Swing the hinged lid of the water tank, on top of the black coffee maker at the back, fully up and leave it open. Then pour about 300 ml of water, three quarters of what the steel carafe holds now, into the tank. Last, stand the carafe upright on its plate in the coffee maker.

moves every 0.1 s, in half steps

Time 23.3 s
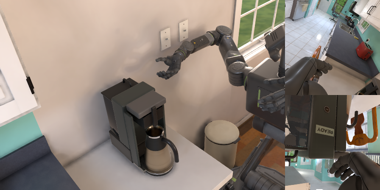C536 R498674538426454451505569428049t515515624i521579625m504579625r488580622l473582609e593684626 L589655447420543542543492590096t515512623i521394624m504394625r487393622l472396602e653671384

R478490514474520477500
R478490514473520475500
R478492514472520476500
R477490513471520479500
R477492513471520479500
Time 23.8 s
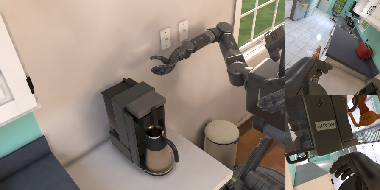C536 R492672543411463475504549413049t515515624i521579625m504579625r488580622l473582609e593678625 L589655447420543542543492590096t515512623i521394624m504394625r487393622l472396602e653671384

R479492512470518480500
R480494510468518482500
R482494509469518483500
R482494509469518483500
R482494509468518484500
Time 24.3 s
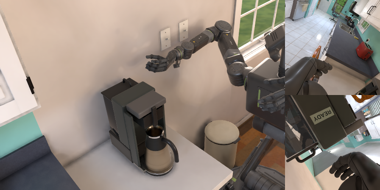C536 R486672547403475499495524403049t515515624i521579625m504579625r488580622l473582609e590676624 L589655447420543542543492590096t515512623i521394624m504394625r487393622l472396602e653671384

R479496506468518484500
R478498502468518484500
R476502496466516486500
R474504490465516487500
R473508485463516488500
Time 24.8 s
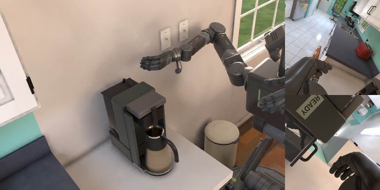C536 R480672548402491518482497402049t515515624i521579625m504579625r488580622l473582609e581678623 L589655447420543542543492590096t515512623i521394624m504394625r487393622l472396602e653671384

R472508484465516487500
R471508479465516487500
R466506476466516486500 L500498497
R460504468469516483500
R453502463473518481500
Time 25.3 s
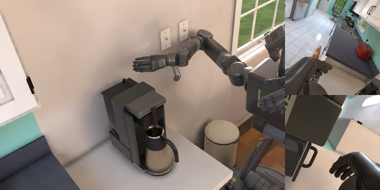C536 R472675544406511532466471410049t515515624i521579625m504579625r488580622l473582609e562685619 L589655447420543542543492590096t515512623i521394624m504394625r487393622l472396602e653671384

R453502458473520478500
R455500461473518475500
R466494466476516473500
R477490470480514470500
R486488473481512469500e423536413
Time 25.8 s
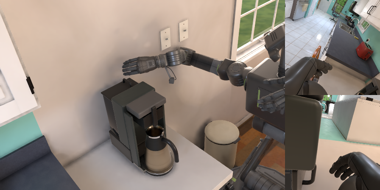C536 R462676536417539540446464424049t515515624i521579625m504579625r488580622l473582609e536701601 L588655447420544542543492590096t515512623i521394624m504394625r487393622l472396602e653671384

R490486477482512466500e435514416
R495486481483510465500
R498490481485508464500
R501494484486506463500
R502496486486504463500
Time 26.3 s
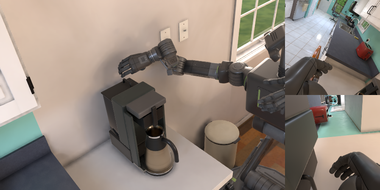C536 R461676531437568538430473433049t515515624i521579625m504579625r488580622l473582609e523702582 L588655447420543542543492590096t515512623i521394624m504394625r487393622l472396602e653671384

R501498489486504465500
R501498489488504469500
R504498492492502476500
R505498494493500485500
R503498498497500492500
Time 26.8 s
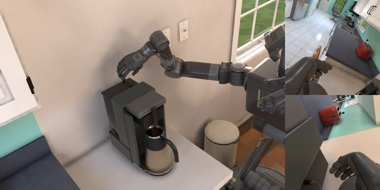C536 R462677528457584532424486437049t515515624i521579625m504579625r488580622l473582609e519698572 L588655447420543542543492590096t515512623i521394624m504394625r487393622l472396602e653671384

hold
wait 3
R504496502
hold
hold
R506496501
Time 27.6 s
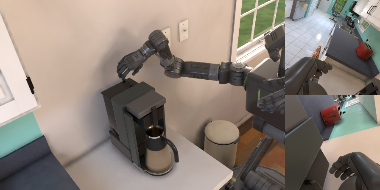C536 R462677528458585532424486437049t515515624i521579625m504579625r488580622l473582609e519698572 L588655447420544542543492590096t515512623i521394624m504394625r487393622l472396602e653671384

hold
hold
R500506503t500503500i500498500m500497500r500497500l500498500
R495516506t500505500i500495500m500495500r500495500l500495500
R489530511r500495500
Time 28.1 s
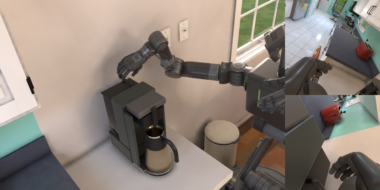C536 R461679529458585532424486437043t515518624i521576625m504576625r488576622l472578609e520699573 L588655447420543542543492590096t515512623i521394624m504394625r487393622l472396602e653671384

R483540513t500504500i500496500m500495500r500495500l500495500
R484540515t500504500i500496500m500495500r500495500l500495500
R487534513i500496500m500495500r500495500l500495500
R495518506t500504500i500496500m500495500r500495500l500495500
Rt500504500i500496500m500495500r500495500l500495500
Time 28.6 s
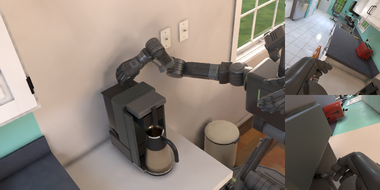C536 R458687532458585532424486437033t515522624i521571625m504569625r488570622l472572609e522703579 L588655447420544542543492590096t515512623i521394624m504394625r487393622l472396602e653671384

Rt500504500i500496500m500495500r500495500l500495500
Rt500504500i500496500m500495500r500495500l500495500
Rt500504500i500496500m500495500r500495500l500495500
Rt500504500i500496500m500495500r500495500l500495500
Rt500505500i500496500m500495500r500495500l500495500
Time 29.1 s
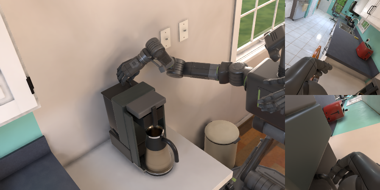C536 R458687532458585532424486437019t515529624i521564625m504561625r488561622l472563609e522703579 L588655447420544542543492590096t515512623i521394624m504394625r487393622l472396602e653671384

Rt500505500i500496500m500495500r500495500l500495500
Rt500505500i500496500m500495500r500495500l500494500
Rt500505500i500496500m500495500r500494500l500494500
Rt500505500i500496500m500495500r500494500l501494500
Rt499505500i500495500m500499500r500495500
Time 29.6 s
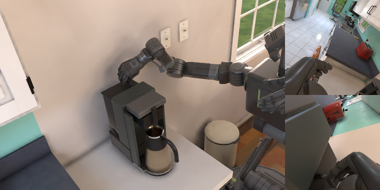C536 R458687532458585532424486437006t516535625i521558625m504555626r488553622l472555609e522703579 L588655447420544542543492590096t515512623i521394624m504394625r487393622l472396602e653671384

Rt499501500i500495500
R503496500i500495500l500499500
R500490497t500500499i500495500
R496480495t500506499i500499500m500498499r500498500l500498500
R493464491t501512497i500498498m500496498
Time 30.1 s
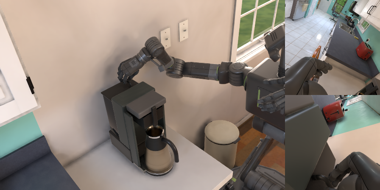C536 R457686532459585532424487437007t517532626i521552625m504554625r488550622l472552609e522703578 L588655447420544542543492590096t515512623i521394624m504394625r487393622l472396602e653671384

R489448486t500519494i500496497m500496498
R481434479500500500500t499523492i500495497m500496498
R475438471r500502500l500501500
R471446472503500498500t501512495i499494498
R473454478505500496500
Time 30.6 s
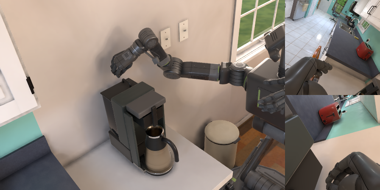C536 R451672526460586533424489437000t515544622i521553624m504551624r488551622l473552609e517694565 L588655447420543542543492590096t515512623i521394624m504394625r487393622l472396602e653671384

R481464485505500496500t500496502i500501501m500501502l500501500
R489474489503500498500t500499502i500498501m500499502
R497486492
Rt501504499i500497499m500499499
Rt501512496i499493497m500497498
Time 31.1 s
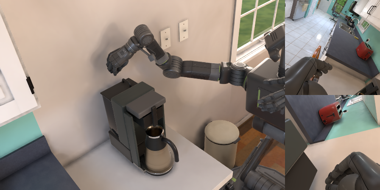C536 R448668524462586535423491436000t515542624i521552626m504551625r488551622l473553609e517688558 L588655447420543542543492590096t515512623i521394624m504394625r487393622l472396602e653670384

hold
Rt501504499i500497499m500499500
R503496500t501501499i500499499m500501500r500501500l500502500
R503496500502500499500t501493501i500506501m500508501r500508500l499507500
Rt500485501i500513501m500517502r500511500l498513500
Rt500483501i500513500m500514500r500515500l500516500
Ri500511500m500511500r500512500
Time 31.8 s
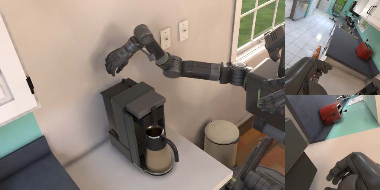C536 R448668524462586535423492436017t515531625i521562626m504564626r488562622l471565609e517688558 L588655447420543542543492590096t515512623i521394624m504394625r487393622l472396602e653670384

Ri500506499m500505499
hold
hold
hold
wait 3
R506490498498500501500
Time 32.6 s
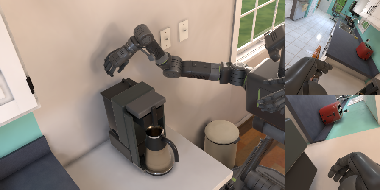C536 R448668524462586535423492436029t515525625i521568625m504569625r488569622l472571609e517688558 L588655447420543542543492590096t515512623i521394624m504394625r487393622l472396602e653670384

R512478493497500502500
R519466488491500505500
R524458489482498506500
R525458493473496511500
R522464498467496513500
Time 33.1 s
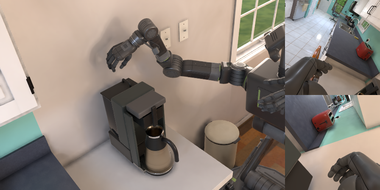C536 R452660522457587522425479437029t515525625i521568625m504569625r488569622l472571609e517687558 L588655447420543542543492590096t515512623i521394624m504394625r487393622l472396602e653670384

R520472503463496514500
R519476505460496513500e505532539
R521480507461496515500
R521482507461496515500
R522486506463496514500
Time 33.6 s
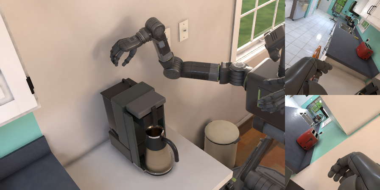C536 R456656522447585494431453445029t515525625i521568625m504569625r488569622l472571609e518695566 L588655447420544542543492590096t515512623i521394624m504394625r487393622l472396602e653671384

R522488508461496512500
R523490510461496512500
R524490512460498513500
R525494513461498515500
R526498518463498514500
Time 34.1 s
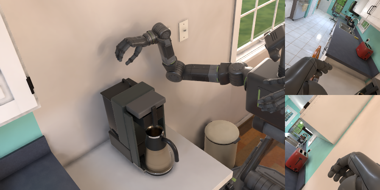C536 R461654524438569463440428466029t515525625i521568625m504569625r488569622l472571609e521707577 L588655447420544542543492590096t515512623i521394624m504394625r487393622l472396602e653671384

R527504519463498514500
R532510521463498514500
R530520522463498514500
R530530525461498512500
R525544526460500511500
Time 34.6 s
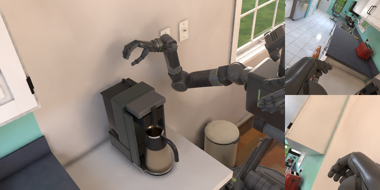C536 R468657529432545443449414492029t515525625i521568625m504569625r488569622l472571609e528727581 L588655447420544542543492590096t515512623i521394624m504394625r487393622l472396602e653671384

R524558527460500511500
R520568525462500509500
R518574524462500507500
R507574515467498503500
R491566502474496500500e549570442
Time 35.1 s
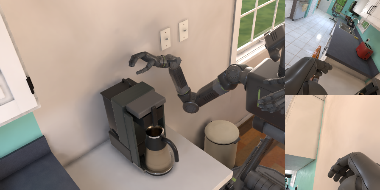C536 R471673535430521431454413520029t515525625i521568625m504569625r488569622l472571609e542756567 L588655447420544542543492590096t515512623i521394624m504394625r487393622l472396602e653671384

R473552488481494495500
R462532477485492494500
R456504469489490496500
R455474464492490496500
R455448461495488496500
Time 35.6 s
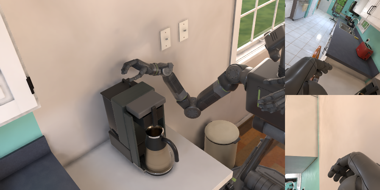C536 R461676528437516424449418525029t515525625i521568625m504569625r488569622l472571609e542759559 L588655447420543542543492590096t515512623i521394624m504394625r487393622l472396602e653671384

R455438459494486495500
R453440458495484491500
R451446457501482484500
R447454455504484479500
R443462453503486475500
